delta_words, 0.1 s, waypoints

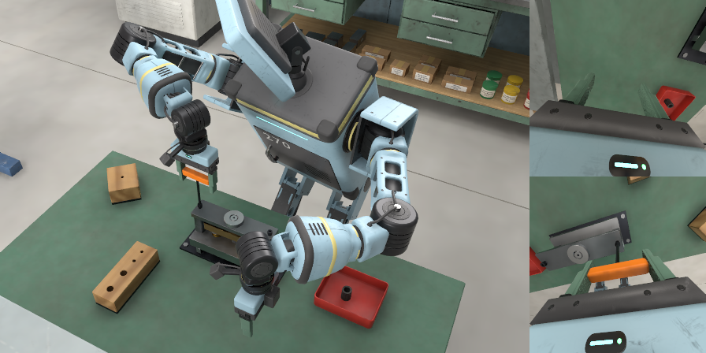R -172 974 1013, -1 100 1, -87 -1 49, 83. L -14 1027 649, 0 100 0, 45 0 89, 78. Base. Camera 1212, 0 69 73, 100 0 0

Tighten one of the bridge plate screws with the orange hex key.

R near 2 tipnear 1 cw 46 close 10 L right 1 down 1 ccw 1 B500500500
